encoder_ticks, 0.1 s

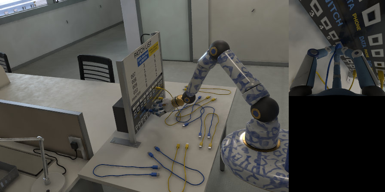R joints 37 47 16 113 -27 -37 59, 665 -172 93, 88 -1 -48, 23 -87 44, 6, tips 0 -14 146, 4 3 141, -12 7 145. Torso joints 529. Base. Camera 64 1072 938, 41 -78 -47, -91 -41 -12
2469,2582,2230,3330,1745,1624,2716,6,0,-14,146,4,3,141,-12,7,145,529,0,0,2048

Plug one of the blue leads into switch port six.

2471,2582,2230,3334,1744,1618,2714,36,0,-25,147,25,15,147,-22,13,146,530,0,0,2048
